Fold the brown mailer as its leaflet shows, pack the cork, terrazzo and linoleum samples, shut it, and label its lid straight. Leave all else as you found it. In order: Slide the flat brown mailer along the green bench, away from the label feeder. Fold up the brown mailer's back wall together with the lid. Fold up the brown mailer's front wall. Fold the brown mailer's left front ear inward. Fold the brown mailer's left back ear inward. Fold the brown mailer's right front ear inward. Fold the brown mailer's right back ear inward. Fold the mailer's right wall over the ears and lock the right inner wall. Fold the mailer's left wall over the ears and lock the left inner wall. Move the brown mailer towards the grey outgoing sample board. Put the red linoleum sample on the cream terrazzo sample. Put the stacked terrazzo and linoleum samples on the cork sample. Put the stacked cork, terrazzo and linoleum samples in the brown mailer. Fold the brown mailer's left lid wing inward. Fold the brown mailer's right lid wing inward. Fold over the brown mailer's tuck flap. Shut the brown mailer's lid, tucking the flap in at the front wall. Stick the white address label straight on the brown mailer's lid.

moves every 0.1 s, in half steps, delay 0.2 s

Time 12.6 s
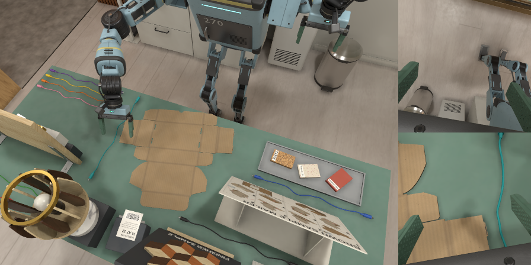C562 R402740376492582443401500514110e402692485 L591669418501600499408501539110e647635467

hold
L502500499
L504502494499498503500
L509506490499496503500
L515510483498492505500
L519514477497490508500
L523518471497490508500
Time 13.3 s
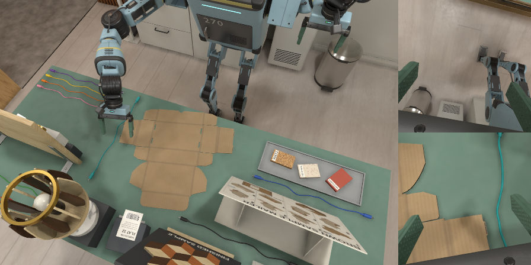C562 R402740376491582443401499514110e402692485 L592670417500600499407500537110e648636467

L526524468497488508500e520542486
L528530463497484510500e523554482
L528538457498482512500e522558480
L528544452498482512500e522562478
L526552451498482512500e518568475
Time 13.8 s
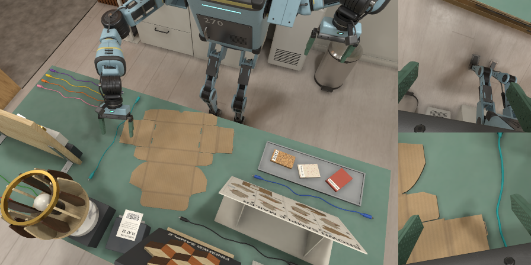C562 R402741376491582443401499514110e402692485 L599675409492600496404493526110e654647464

L520562449498482512500e514578471
L513568445500482511500e508580467
L506574444502484510500e499578460
L495580444501484508500e494582457
L481586443502484506500
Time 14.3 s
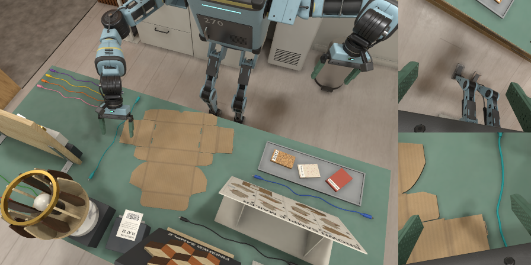C562 R402740376491582443401499514110e402692485 L605691395481598493402482509110e658667456

L468586442502488506500e475582448
L456590444503490503500e466574447
L440586446501492502500e456572444
L426582450500494500500e447568442
L415578454499498498500e441562444
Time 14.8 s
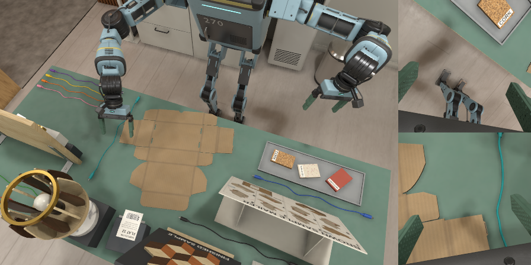C562 R402740376491582443401499514110e402692485 L600714379476597493403476496110e652690443

L406570458498500494500e432554443
L399562463495500493500e424550444
L392550468493502492500e422538449
L388542474490506491500e421528452
L385532477488506492500e418522455
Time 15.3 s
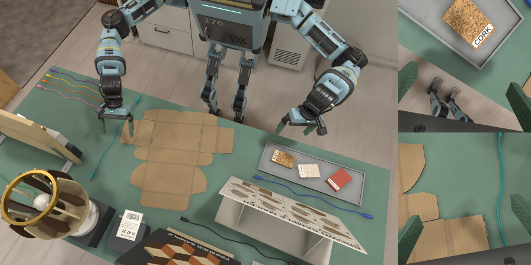C562 R402740376491582443401499514110e402692485 L576735367479597492403478493110e634706427

L388526484486506491500e417518460
L392514487484508491500e418508466
L396508492484508491500e419502470
L401502494484508491500e423498475
L407500498482508492500e427498480
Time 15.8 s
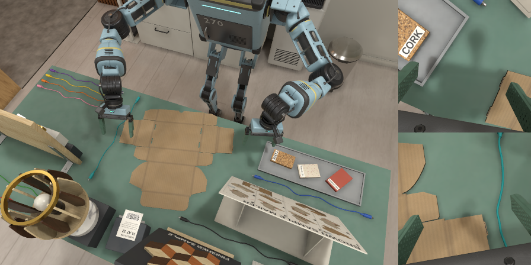C562 R402741376491582443401499514110e402692485 L545744361487598482401487501110e611712415

L416492499482508492500e435492483
L425490502483508494500e441490487
L434490503485506495500e449492490
L443488503486506497500e457492494
L455492505488504496500e466494496
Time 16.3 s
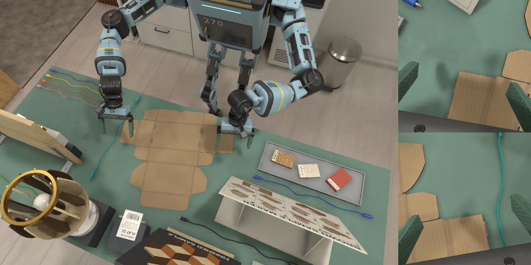C562 R402741376491582443401499514110e402692485 L521744360493594468401496510110e592710409

L467490503490504497500
L477494503495504498500
L487498501497502499500
L496500500498500501500
hold
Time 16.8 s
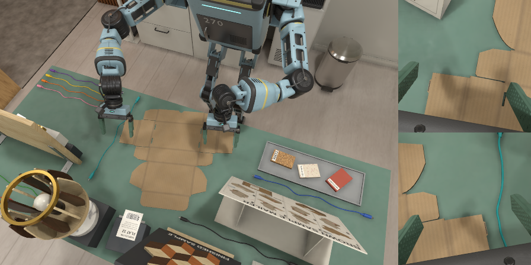C562 R402740376491582443401499514110e402692485 L509741361494591459401500514110e583708408

hold
hold
R500510494499500498475 L500508496500500500475
R498518490499500498460 L498518490500500500460
R499522487502500499460 L497522488500500500460
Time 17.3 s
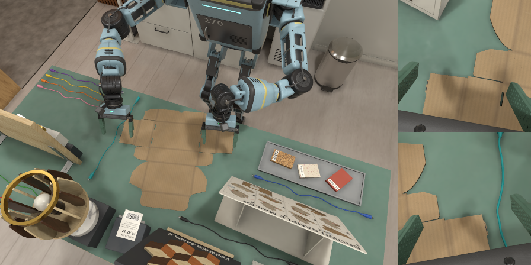C562 R402740376491582443401499514110e402692485 L509741361494591458401500514110e582708408

R499520486500500500460 L497520488500500500460
R497522488500500500461 L499522487500500500460
R497522488500500500460 L497522488500500500460
R499526486500500500460 L497524486500500500460
R499532487500500500470 L497532488500500500462
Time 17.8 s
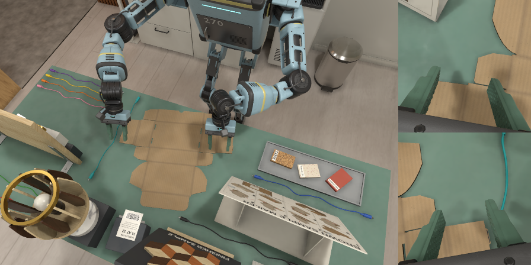C562 R402746373492582443401500514044e405695481 L508746358494591458401500514053e581710409

R499544492 L499546492
R498552494 L500552494
R499536498 L499534496
R500512500 L500512500
hold
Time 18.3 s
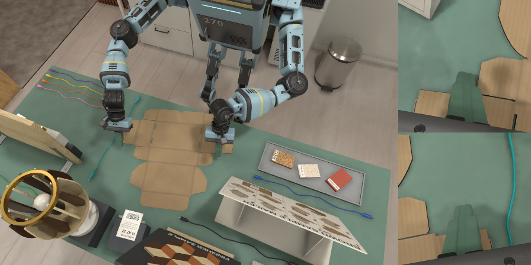C562 R401757370492582444401501514000e410700478 L508757355494591458401500514000e580714410

hold
R510506503 L505506502
R519512505e495498504 L512512504
R522514506500498500500 L516516507
R518510508 L516514507
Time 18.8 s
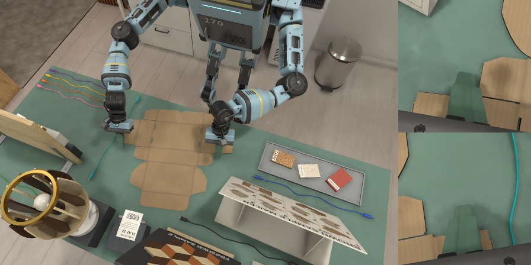C562 R402759370492582443401501514000e410701478 L508759355494591458401500514000e580715411

R513508523502502499500 L516516507e518502501
R512504540502506499500 L514514507
R514504561504510500500 L509508512501502502500
R519504574508514499500 L507504519502506499500
R524504581509518496500 L509504522502510499500
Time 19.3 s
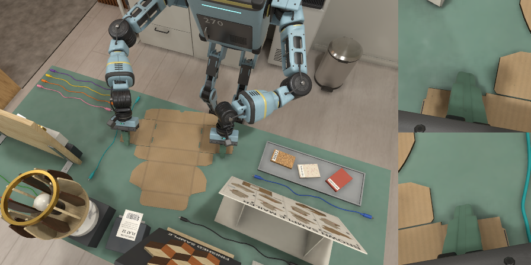C562 R407761375491582444401500516000e406701482 L513763357494590458401500514000e585717411

R529504583509518496500e466490544 L509504522502514499500
R533506582510516498500e473488539 L513506521500516500500
R536506580510514498500 L515506522500518500500
R537506576509512496500 L519506527502516499500
R535506570509510496500 L521506530501514497500
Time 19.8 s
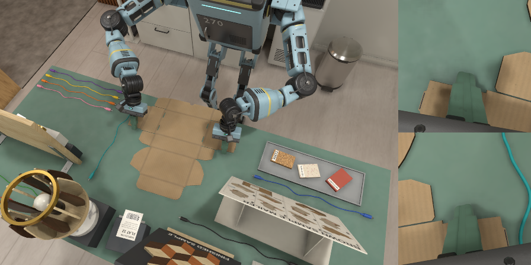C562 R413761396485586451405500530000e396699495 L514763361489590458403499524000e591718412

R532506558509506496500 L522506532501512497500
R528506549511504496500 L522506534504510499500
R524506538509502496500 L525506535504508499500
R517506527507502497500e497494503 L524506533502506499500
R512506514 L520506529
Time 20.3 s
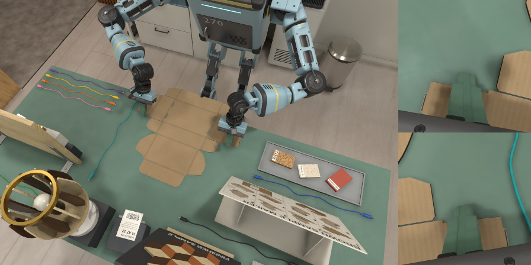C562 R422761413483589458408501538000e392699502 L519763369484590460407500536000e601718414

L515506522
L510506515
R503506501
hold
hold
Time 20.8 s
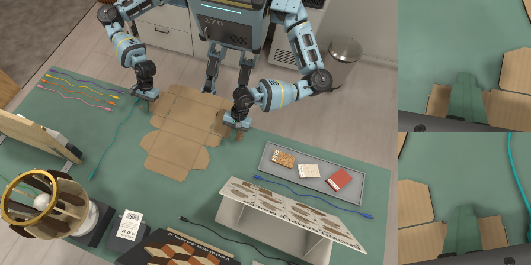C562 R424761417484590460408501539000e392698503 L523762375483590460408500539000e607719416

R494464491501498502500 L501468497497502499500e501482491
R482428481497498508500 L497436493493504503500e504470488
R461430468488498520500 L493442488482508509500
R447466463485498527500 L494480490474512510513
R438482458483496533500 L494496491468512511500
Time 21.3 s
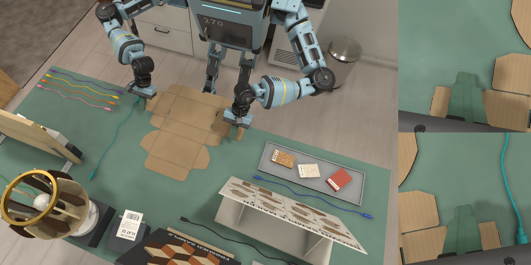C562 R421752414480589458408497538000e391695502 L523754374480588456409500541000e607715415

R437482456481496533500 L498494494466512511495
R441482459481496533500 L501492502465514510500
R444480462483496533500e503498492 L506490504466514507506
R447476465483496533500e501494493 L509486505465512505500
R452470467484494535500 L512484508465512503519
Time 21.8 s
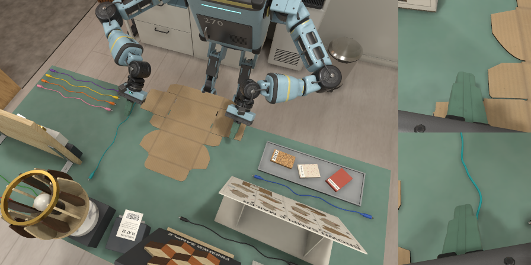C562 R405746403457571444411476538000e392694501 L523752373467569435414507551000e616717419

R456466470486494534500 L514482514466512501500
R458464471486494534500 L515480516465512499522
R461466473486494536500 L516480519464512497500
R464466474488492535500 L520480522466512496519e535492523
R471464475488492535500 L520480524465512494500
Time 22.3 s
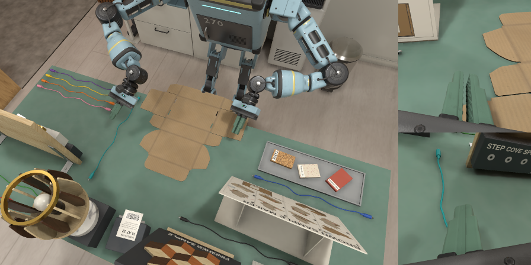C562 R392737395441545433420454539000e392693500 L526747376458544421421524556013e625719425

R474462478488492535500 L520480529465512493504
R481466480490492534500 L518484534468512489500
R484458481488492535500 L518482534467512487500
R488460481488492535500 L519486536467512487500
R491464482490490534500e503494492 L516488539469512487506
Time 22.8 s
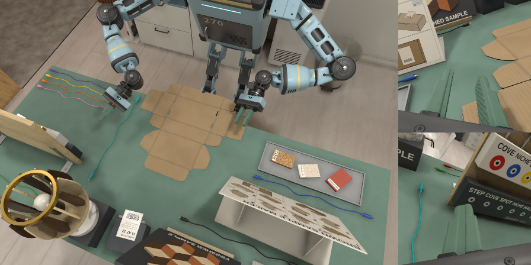C562 R385727388436517425436434539000e393694498 L531741384450522416431548553029e633718431

R493462483493490535500 L514492540468512485500
R498462484493490535500 L514492542469512482500
R505468485493490535500 L513496544471512481500
R507468486493490535500 L511498545471514481505
R510472487494490535500 L510500546471514481500
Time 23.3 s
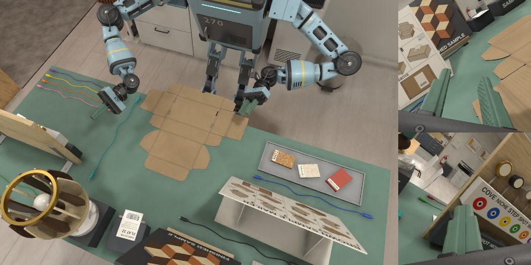C562 R383716383442489419458419541000e394693497 L536738395442506418446573543035e640716437

R513472488494490535500 L508502546472512479503e514488509
R517472489493490537500e504494490 L507506549472512479500
R518476491495490536500 L507508549472514479500
R520478492494490535500 L507512549474514478500
R523484493497490536500 L507514549475514475505
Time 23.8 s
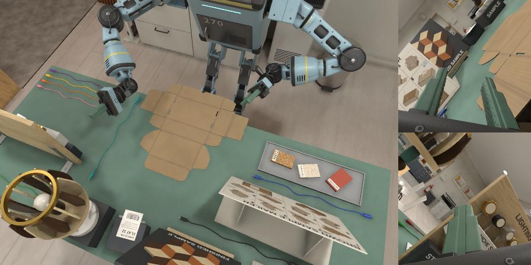C562 R387709380458467416483411543000e395693495 L538739408433497426467591526043e645713441

R527490493497490536500 L504516548477514475500
R528490495497488536500 L504524548478514477500
R530494494499488535500e504492490 L503542546478514478500
R530494494499488535500e506490489 L501562540481512480500
R533498496497488536500e507494491 L501582523488508487500
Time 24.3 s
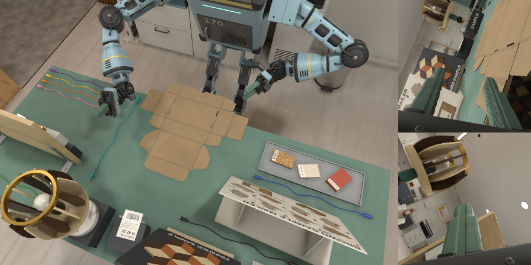C562 R394705379480454414509411546000e396693493 L539745422423498437492599507048e649711445

R532502498498490538500 L499592509496504495503
R532510498500490537500e501508497 L499562503
R532510500501488534500e500508500 L500518500
R531518503501488534500
R533518502501488536500e503504497
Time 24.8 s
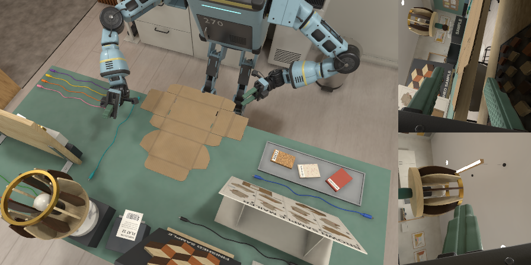C562 R403705378506450414534420549000e397692491 L539763426420500441500600500051e645719446

R532524500501488536500e502510499
R529524501501490534500
R527526504501488536500e502506499 L500500500
R526526507501488536500e502504499
R523536508503488535500e503504497
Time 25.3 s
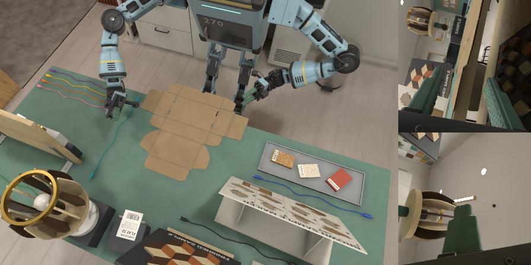C562 R411711378531457415553434553000e398694490 L539763426420500441500600501051e645719446

R522542506503488535500e503508497
R520542507503490535500e503506497
R519542510503488535500e503506497
R517540510503488535500e501504497
R515548511503488535500
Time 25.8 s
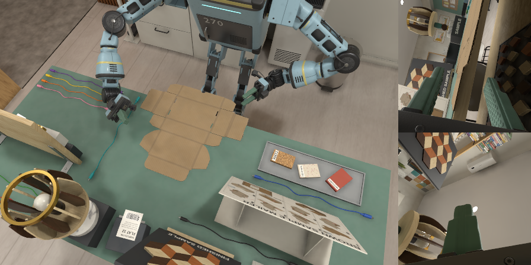C562 R417721380552473419567453558000e398695490 L539762426420500441500600500051e645719446

R509546512503488535500
R504546511503488535500e505502496
R499552513506488536500e502504499
R494554517506490536500e502498495
R494552517505488535500
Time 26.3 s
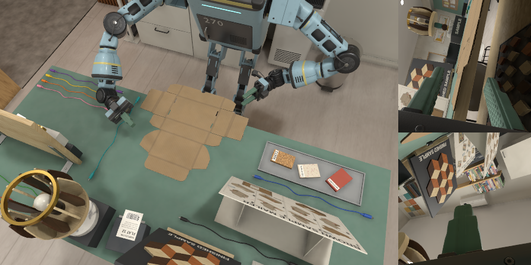C562 R420734383566496425572475565000e399696488 L539763426420500441500600501051e645719446

R493552516505488535500
R493556516506488536500
R491548514504490533500
R496530510504494520500
hold
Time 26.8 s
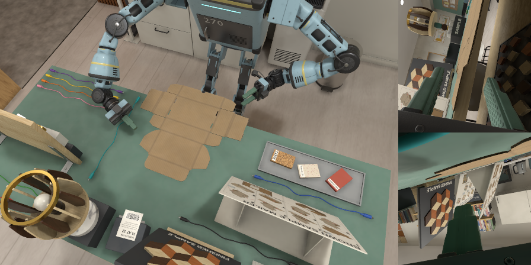C562 R418749388570523433570496572000e401695486 L539763426420500441500600501051e645719446

R500500500
R499500498500500500500
hold
L496500500500498500500
L470500501500488500500
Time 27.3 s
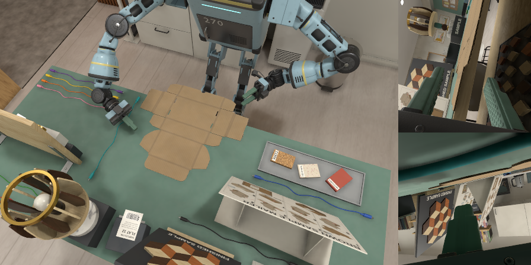C562 R418752388570527434569500573000e401695485 L539763426420500441500600501051e645719446

L442500501500476500500e447574496
L428498503500472500500e428590497
R498500501 L428498503499472498496e421588506
L430498502499472498500e413586513
L431498500500472500493e406582518
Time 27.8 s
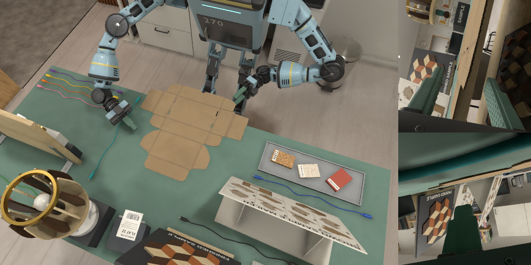C562 R417752388570527434569499573000e401695485 L527763427431500428500600500051e635732446

L430500498500470500500e399576523
L432498497500470500493
L436498491500474500500
L445500485500478500495
L460500480
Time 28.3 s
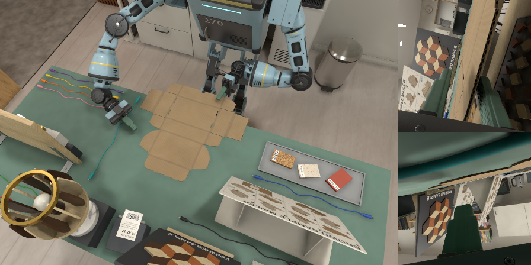C562 R417751388570527434569500573000e401694486 L508762426453500412500600500033e609753451

L477500475500496500496
L486500471
L485500474e486494482
L491500482
hold
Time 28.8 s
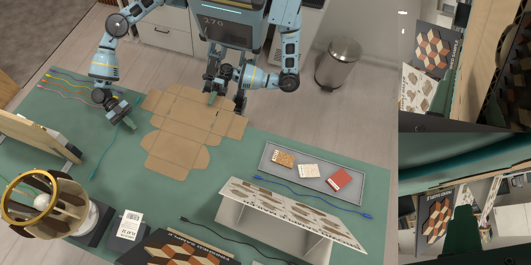C562 R418751388570527434569499573000e401695485 L500763419461500408500600500024e596758453

L500500500
hold
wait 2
L500500500500500500492
hold
hold
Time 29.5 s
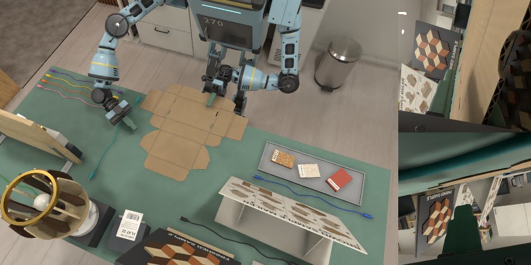C562 R417751388570527434569499573000e401695485 L499763418461500408500600500024e595757451

L500500500500500500493
hold
L500500500500500500497
hold
L500500500500500500497
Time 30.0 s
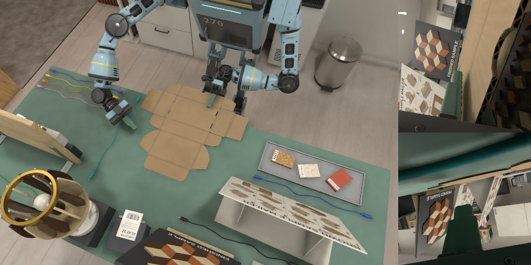C562 R417751388570527434569499573000e401695486 L499763418461500408500600500003e595757451

hold
hold
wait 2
L500478500
L502456499
L502438499
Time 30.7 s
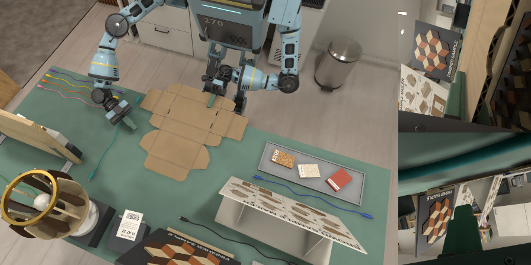C562 R417752388570527434569499573000e401695486 L499762418461500408500600500002e595757451

L500426500
L500420500e488492481
L500426500e486492480
L500454500e491494488
hold
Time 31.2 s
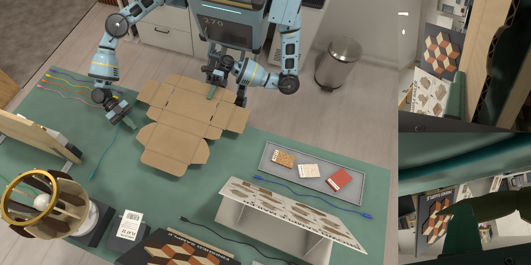C562 R417751388570527434569499573000e401695485 L499744418461501408500600501002e593756448

hold
hold
hold
R538494481
R572484460
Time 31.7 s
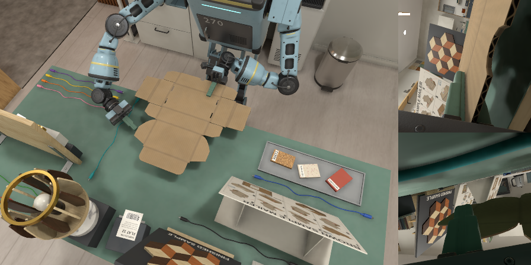C562 R418752388570527434569499573000e401695485 L499740418461500408500600500002e592755447

R577466456500498500500
R558450466
R530424484497496497500
R512406502496490495500
R508398520493480492500
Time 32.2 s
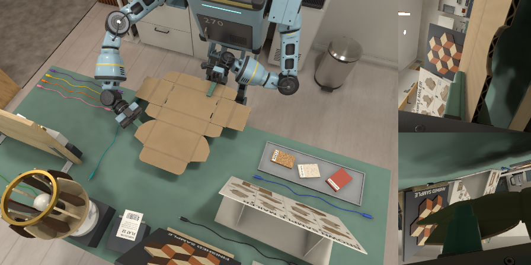C562 R433743380571527435568499574000e404689481 L499740418461500408500600500002e592755447

R514400535492474490500
R522412554493472488500
R527422569493474488500 L502504499
R532440580494480491500
R537454587
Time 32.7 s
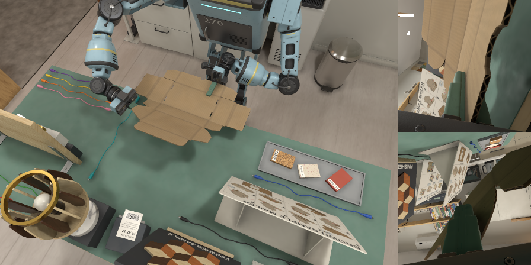C562 R437717389584517449552500586000e401676485 L499740418460498409498600499003e593755447

R538474590499496498500
R540490594
R539510592
R531518582
R482510546
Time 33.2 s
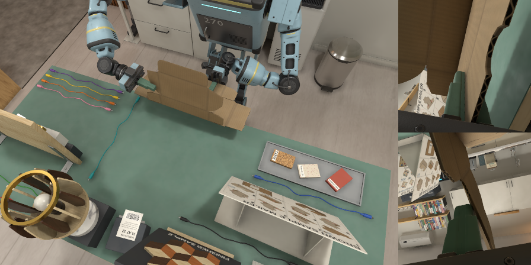C562 R447709413588514454546500589000e391666504 L499740418459499409499600499003e593755446

R430494509
R403488489
R407488488
R443492493
hold
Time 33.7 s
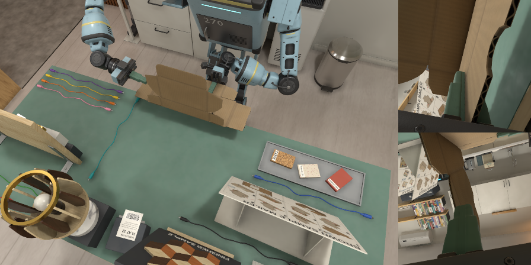C562 R434709420588513455546500589000e388666514 L499740418461500408500600500002e592755447

hold
hold
R492484480502512488500 L504520499
R484466459501522476500 L506540498
R481460454500526472500 L507546497
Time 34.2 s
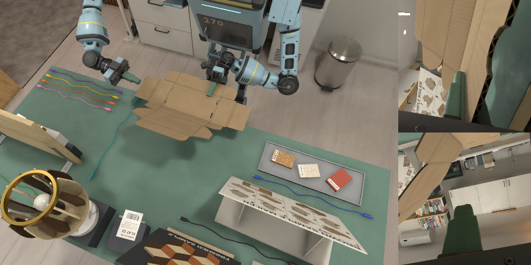C562 R429708419588513454546499589000e388667513 L499740418461500408500600500002e592755447

R480462456500526472500 L508546499
R484470465502522478500 L506536500
R486478475501518482500e494520507 L506528498
R487482479500514485500e495520509 L504522499e506498498
R486484482502512484500e497516503 L504524499e504498499
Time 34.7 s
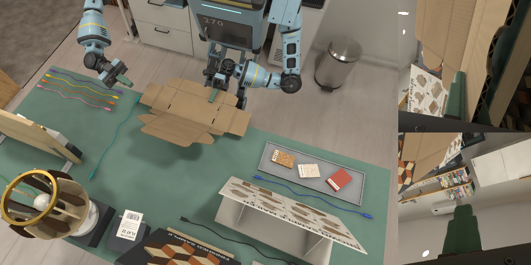C562 R425699408577494436563485577000e387670514 L501752417461500408500600500002e596756449

R486480482502512484500 L504522499e503500501
R486486482502512484500 L504526500
R487484484502512484500 L504522499
R485484484502512484500 L504520499
R485486484502510484500 L502512499
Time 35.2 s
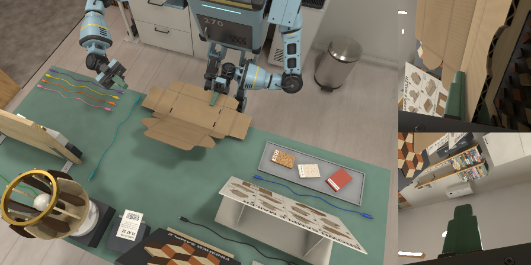C562 R421694403567484427568474569000e386674515 L502759417461500408500600500002e598756450

R485488484504510483513
R485488484504510483500 L500500500
R483488485504510483494
R484488487504510483500
R482492488504510483504
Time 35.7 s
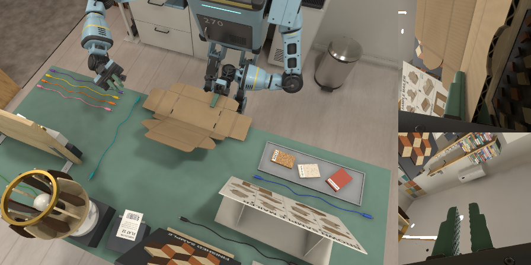C562 R417690399557477421569461561013e386676515 L503761417461500408500600500002e599756450

R483492490504510483500
R484492487504510483492
R485492489504510483500
R483494490505508485504
R481494490504508483500
